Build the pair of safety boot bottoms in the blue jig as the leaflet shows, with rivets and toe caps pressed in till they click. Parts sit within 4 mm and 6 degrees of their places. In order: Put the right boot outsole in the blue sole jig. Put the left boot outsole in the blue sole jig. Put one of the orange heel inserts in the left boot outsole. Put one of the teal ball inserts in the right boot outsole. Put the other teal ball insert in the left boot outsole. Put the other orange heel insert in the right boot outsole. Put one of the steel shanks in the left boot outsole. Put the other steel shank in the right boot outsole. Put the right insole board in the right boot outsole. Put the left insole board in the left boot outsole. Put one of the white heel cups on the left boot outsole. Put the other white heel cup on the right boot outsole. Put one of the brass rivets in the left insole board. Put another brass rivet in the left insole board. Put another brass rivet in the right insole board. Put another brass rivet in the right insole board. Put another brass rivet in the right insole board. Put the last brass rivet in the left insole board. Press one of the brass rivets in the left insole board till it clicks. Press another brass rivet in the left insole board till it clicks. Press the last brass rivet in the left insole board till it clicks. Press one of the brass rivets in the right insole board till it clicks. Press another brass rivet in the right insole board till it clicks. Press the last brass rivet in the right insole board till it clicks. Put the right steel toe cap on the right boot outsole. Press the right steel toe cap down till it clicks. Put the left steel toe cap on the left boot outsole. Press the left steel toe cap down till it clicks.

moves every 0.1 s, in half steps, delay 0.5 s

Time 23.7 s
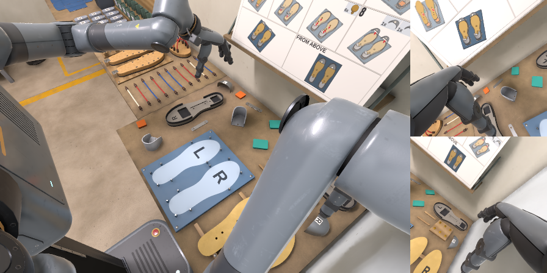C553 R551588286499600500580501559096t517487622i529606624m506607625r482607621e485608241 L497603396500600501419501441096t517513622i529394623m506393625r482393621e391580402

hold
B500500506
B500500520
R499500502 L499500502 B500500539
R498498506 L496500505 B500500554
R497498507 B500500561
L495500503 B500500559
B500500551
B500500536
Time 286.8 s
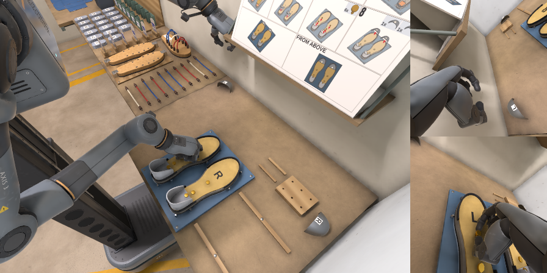C553 R472664350499600500600501508004t517531608i525559609m506544568r487542561e402594274 L511619448516598516421503561012t517474607i526434609m506456575r487460566e401546470

Ri500499500
Ri500499500
R498494500
R498488500
R500476500t500501500i500502500m500500503r500499503
R500462500m500500504r500499504
R500464500t501502500m500500505r500499504
R500474500r500500503
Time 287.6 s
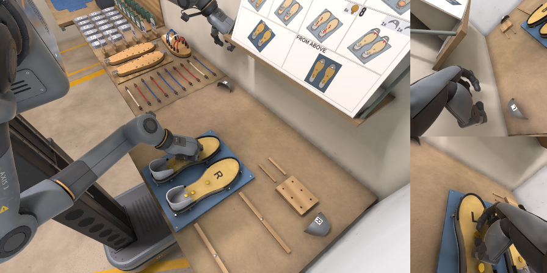C553 R472664350499600500600501508007t517529607i525561609m506544568r487542561e402594274 L511619448516598516421503561012t517474607i526434609m506456575r487460566e401546470

R500484500m500500502r500500502
Rm500500501
Rr500500501
hold
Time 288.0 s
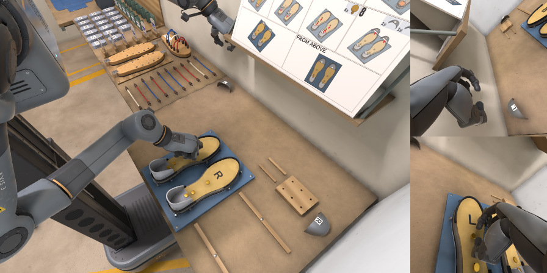C553 R472659350499600500600501508007t517529608i525562609m506544571r487541563e401593273 L511619448516598516421503561012t517474607i526434609m506456575r487460566e401546470

hold
Rt505502501i500504503m500500502
Rt526515502i502524509m500501517r500499508
Rt543532495i504549507m500533546r500511536
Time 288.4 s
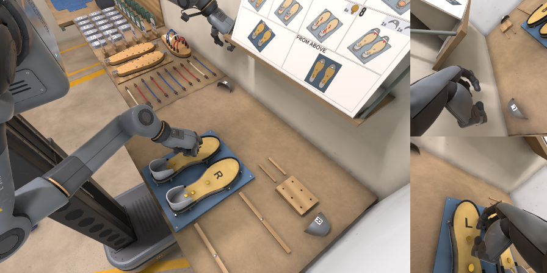C553 R472655350499600500600501508006t517531608i525562609m506544574r487540566e400593273 L511619448516598516421503561012t517474607i526434609m506456575r487460566e401546470

Rt542548481i506564491m500586540r496555552
Rt521554468i506555479m500603507r492597525
Rt496544470m500576480r492587497
Rt489525483i501508493m500523487
Rt493507496i499496504m500502498
Rt497493505i497471521m500478514r500496503
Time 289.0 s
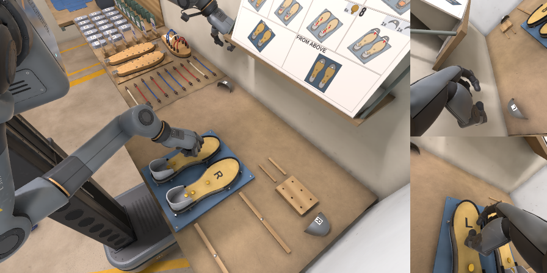C553 R472655350499600500600501508007t543543610i527587619m506547597r487539579e400593273 L511619448516598516421503561012t517474607i526434609m506456575r487460566e401546470

Rt493479511i494442527m500428511r504455517
Rt483465510i492422518m500408482r508413498
Rt471457502i494433503m500426455r507415462
Rt472464496i497463496m500468460r503450448
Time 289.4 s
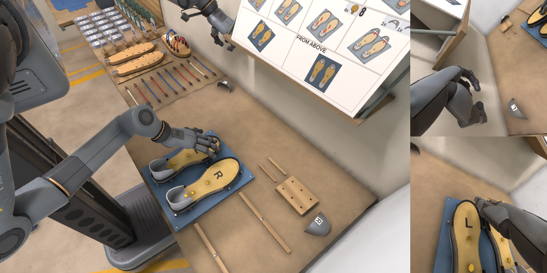C553 R472655350499600500600501508028t562599576i533641599m506648606r479636605e400593273 L511619448516598516421503561012t517474607i526434609m506456575r487460566e401546470

Rt480477494i499484496
Rt490490495i500501501m500498493
Rt491495495i501507502m500499495
R500502498500500504500t492497496i501509503
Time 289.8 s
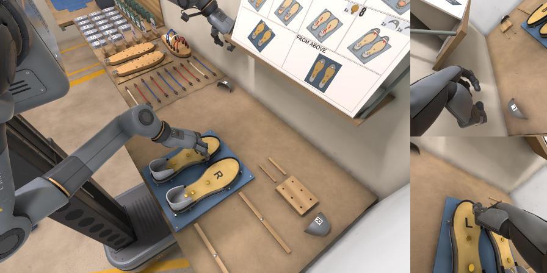C553 R472655350499600500600501508000t553582586i527585628m506576619r483590619e400593273 L511619448516598516421503561012t517474607i526434609m506456575r487460566e401546470

R502502498499502512500t492497495i501510504m500500499
R502502498498502518500t493497496i501512504
R502504500498500518500t493496496
R502502500498500514500
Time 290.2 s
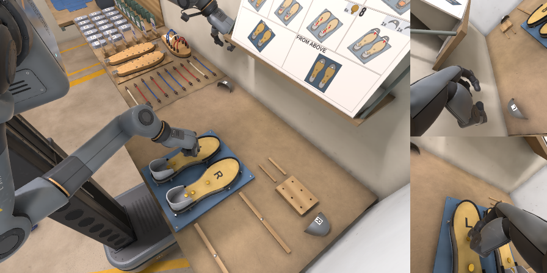C553 R472655350499600500600501508000t535547587i523539620m506544578r487540568e400593273 L511619448516598516421503561012t517474607i526434609m506456575r487460566e401546470

Rt493496496i501513505
Rt494496496i501514505
Ri501515506
Rt494495496
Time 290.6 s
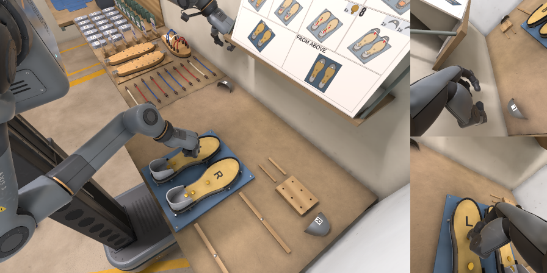C553 R472656350493600499600507507000t535546586i523538620m506544575r487540567e402594274 L511619448516598516421503561012t517474607i526434609m506456575r487460566e401546470

hold
Rt495495496
Rt495495497i501516506
Rt495495496
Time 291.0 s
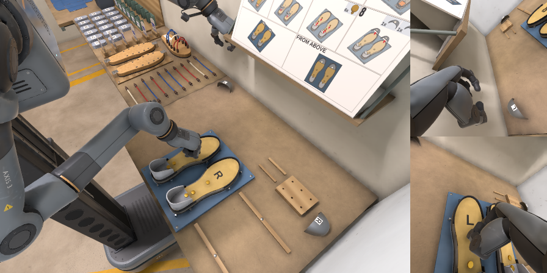C553 R472656350485599499599515507000t535544585i523537619m506544575r487540567e403595275 L511619448516598516421503561012t517474607i526434609m506456575r487460566e401546470

hold
Rt498498498
Rt498499499i500504501
Rt498500499i500503501
Rt498500499
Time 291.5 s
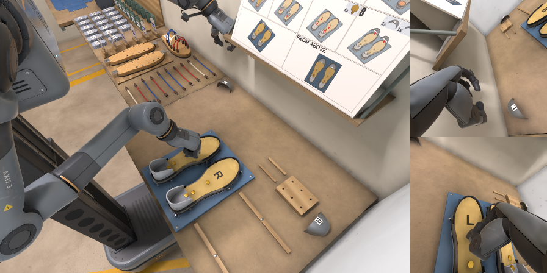C553 R472656350485599499599515507000t535543585i523537620m506544575r487540567e403595275 L511619448516598516421503561012t517474607i526434609m506456575r487460566e401546470

Rt498501499i500501500
R500504500t498502499
R498514500t497502499
R498522500
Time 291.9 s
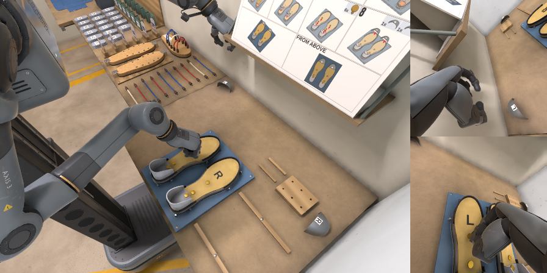C553 R472656350485599499599515507000t529541582i524547624m506544575r487540567e403595275 L511619448516598516421503561012t517474607i526434609m506456575r487460566e401546470

R500524500502498500500
R500522500t500501499
R498524500i500503501
R496524500i500503501
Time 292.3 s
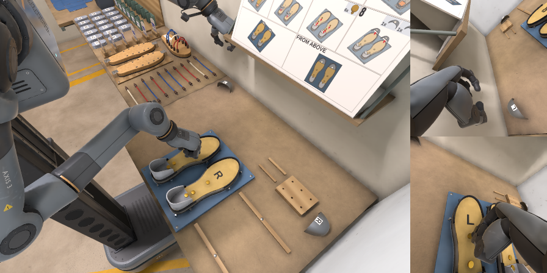C553 R472657350485599499599515507000t526541581i523546623m506544575r487540567e403595275 L511619448516598516421503561012t517474607i526434609m506456575r487460566e401546470

R494524499
R494524499
Ri500505502
Ri501506503
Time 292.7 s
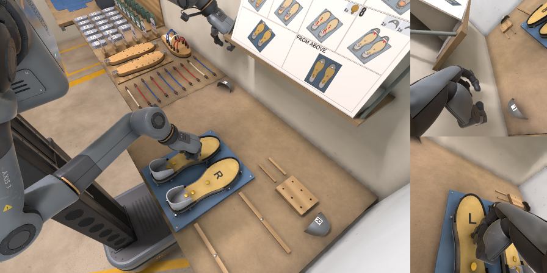C553 R472660350486599500599514508000t525541582i523543622m506544575r487540567e403595275 L510619448516598516421503561012t517474607i526434609m506456575r487460566e401546470

R492518499
R490506499i501510504e502500496
R485490494t500502499i501512504e497494492
R475466487t499501499e484484484
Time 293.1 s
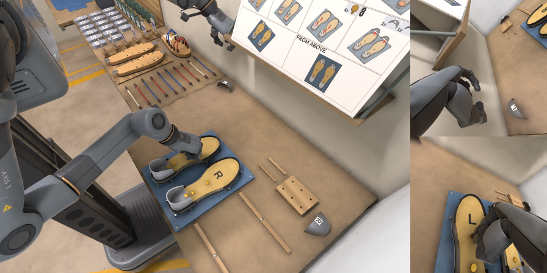C553 R473660350486599500599514508000t525541582i523542622m506544575r487540567e403595275 L510619448516598516421503561012t517474607i526434609m506456575r487460566e401546470

R466462478t498501499i500504501e471474475
R449486466i500497499e462464465
R450512464e463462468
R466526476i500496499e478476481
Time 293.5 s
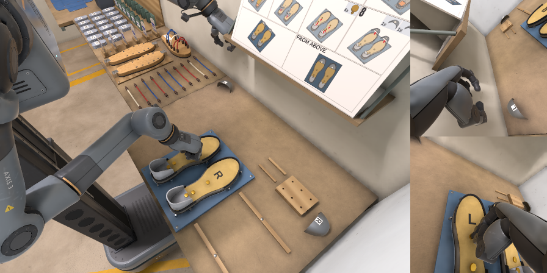C553 R472660349485599500599515508000t525543581i523545623m506544575r487540567e404596275 L511619448516598516421503561012t517474607i526434609m506456575r487460566e401546470

R483530488i500496499e491492495
R494528495i500496499
R500522500i500498500
R496526500
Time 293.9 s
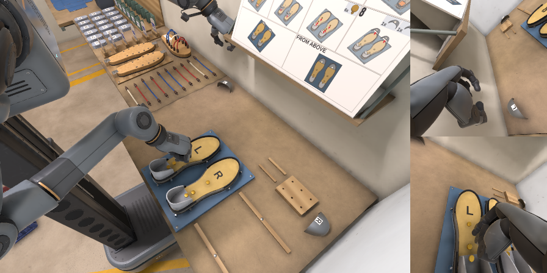C553 R464655344485599499599515508000t523544581i524551625m506544575r487540567e398590269 L511619448516598515420503561012t517474607i526434609m506456575r487460566e401546470

R494526499498500502500i500505502
R492524499i500504502
Ri500505502
Ri501507503
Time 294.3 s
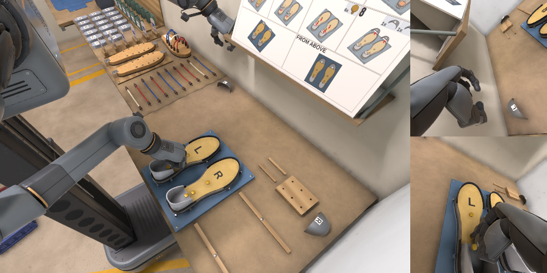C553 R461659342486599500599514508000t523544581i523545623m506544575r487540567e395587267 L511619448516598516421503561012t517474607i526434609m506456575r487460566e401546470

hold
R488518497
R488506497i501510504
R487492494i501511504
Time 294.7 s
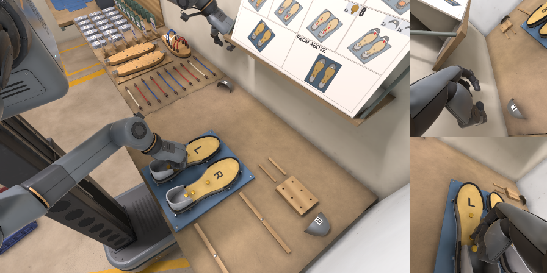C553 R462660342487599500599513507000t523543581i523542622m506544575r487540567e395588267 L510619448516598516421503561012t517474607i526434609m506456575r487460566e401546470

R481474486i501510503
R480474480i500505501
R480500482i500497499e492478483
R485524488i500496499
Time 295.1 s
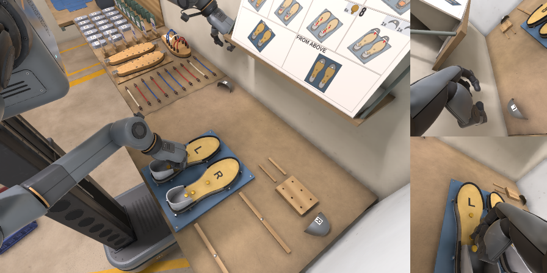C553 R461660342486599500599514507000t523543581i523543622m506544575r487540567e395588267 L510619448516598516421503561012t517474607i526434609m506456575r487460566e401546470

R494528495i500498500
R502522500i500499500
R498526498
R494528497
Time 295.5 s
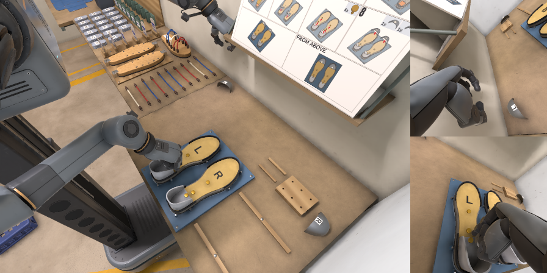C553 R458656339485599499599515508000t523544581i524551625m506544575r487540567e392584265 L511619448516598515420503561012t517474607i526434609m506456575r487460566e401546470

hold
hold
R486512496i501507503
R487498494i501508503
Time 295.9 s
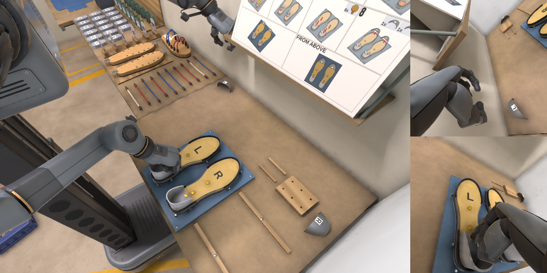C553 R457659338486599499599514507000t523543581i523544623m506544575r487540567e392583264 L510619448516598516421503561012t517474607i526434609m506456575r487460566e401546470

R495474489498502502500i501508503
R510450483498506500500i501506502
R522442468500510500500i500501500
R529452453500512500500i500498499e498476478
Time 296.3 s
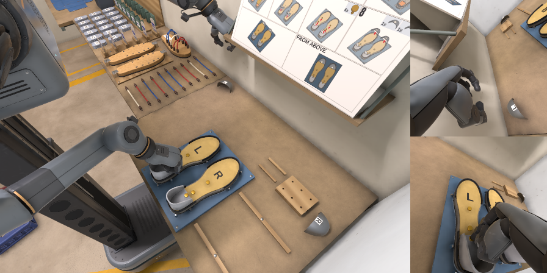C553 R457659338487599500599513507000t523543581i523542621m506544575r487540567e392583264 L511619448516598516421503561012t517474607i526434609m506456575r487460566e401546470

R536466446500516500500e500478478
R539482440500518500500e500482484
R539500438500518500500
R539518440498516500500
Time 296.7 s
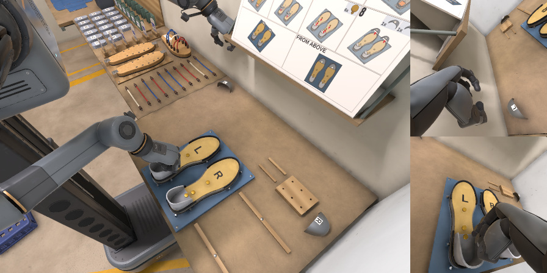C553 R458652335486599500599514504000t523544581i524550625m506544575r487540567e390581263 L511619448516598515421503561012t517474607i526434609m506456575r487460566e401546470

R534536447498514500500
R527550459500512500500
R515550477
R505544492
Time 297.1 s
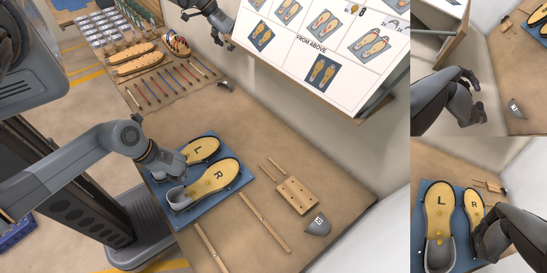C553 R464646325485599501599515494000t523543581i523547624m506544575r487540567e389576258 L511619448516598516421503561012t517474607i526434609m506456575r487460566e401546470

R500534500
R500524502e506508505
R496522502i500502501e506506503
R494526499i500502501e504506504
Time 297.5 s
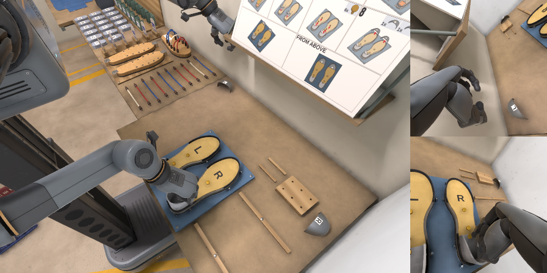C553 R472654312485599503597515482000t523543581i523547624m506544575r487540567e390576258 L511619448516598516421503561012t517474607i526434609m506456575r487460566e401546470

R494526501t501502499e502506504
Ri500505502
hold
Ri501507503
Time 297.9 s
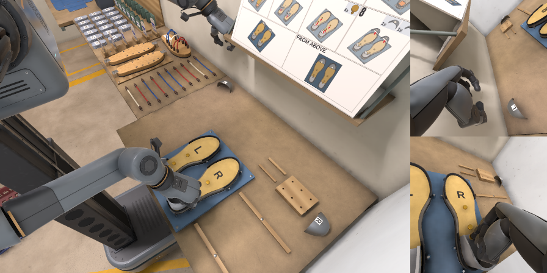C553 R473659312486599503597514482000t523542581i523544623m506544575r487540567e391578260 L510619448516598516421503561012t517474607i526434609m506456575r487460566e401546470

R488522501i501508503
R488512501i501509503
R492498503i501510504
R507484507
R523474513i501508503
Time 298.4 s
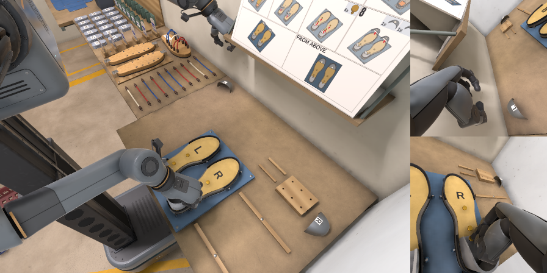C553 R474659312487599503598513482000t523542581i523541621m506544575r487540567e392579259 L511619448516598516421503561012t517474607i526434609m506456575r487460566e401546470

R525494513i500501500
R517520510i500497499
R509528507i500495499
R504524502
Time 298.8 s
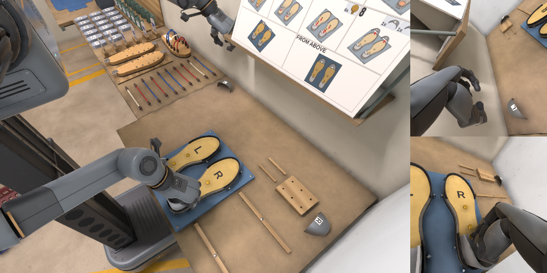C553 R473659312486599503597515482000t523543581i523546623m506544575r487540567e391578259 L510619448516598516421503561012t517474607i526434609m506456575r487460566e401546470

R496524500
R494526501
R494526501
R492526501i500503501
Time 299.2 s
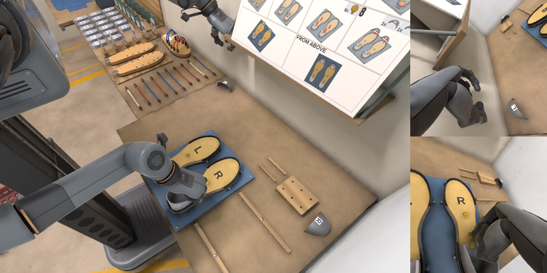C553 R477657314485599503597515482000t524544580i524551625m506544575r487540567e395582261 L511619448516598516420503561012t517474607i526434609m506456575r487460566e401546470

hold
hold
R490512501e500500498
R492498501e500496496
